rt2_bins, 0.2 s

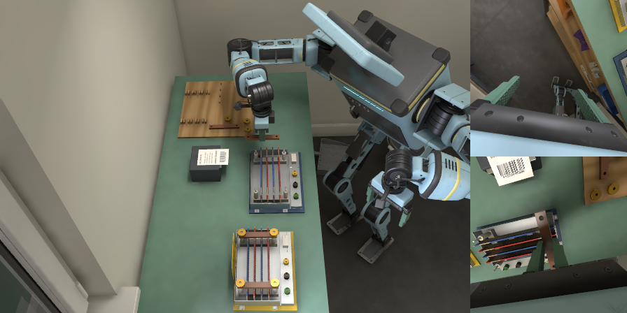R 458 -205 145, 0 -1 -100, -67 -74 1, 17. L 429 317 201, -1 0 -100, 0 -100 0, 110. Base. Camera 1243 714 1445, -38 -53 -76, -76 64 -7

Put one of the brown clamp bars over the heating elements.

0 123 145 118 128 128 128 255 128 128 128 128 128 128 0 128 128 128
